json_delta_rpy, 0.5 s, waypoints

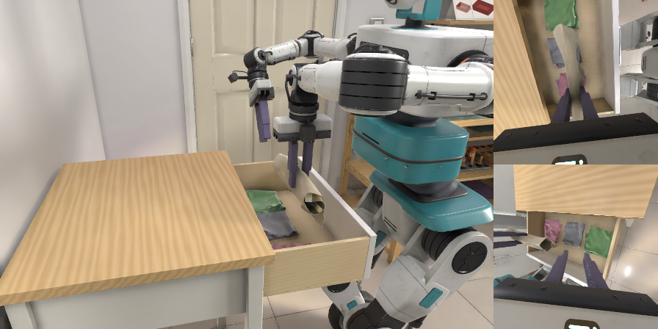R 345 -259 880, 0 53 -85, 0 -85 -53, 39. L 332 18 858, 0 0 -100, -100 -1 0, 21. Base. Camera 636 778 1270, -20 -89 -41, -98 22 0

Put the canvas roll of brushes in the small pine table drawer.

{"right": {"position": {"x": 0.0, "y": 0.0, "z": 0.2}}, "left": {"position": {"x": -49.3, "y": -27.7, "z": -132.1}, "rotation": {"roll": -0.1, "pitch": 7.0, "yaw": 0.0}, "grip": 0.12}, "base": {"forward": 0.1, "left": 0.0, "turn_left": 0.0}}
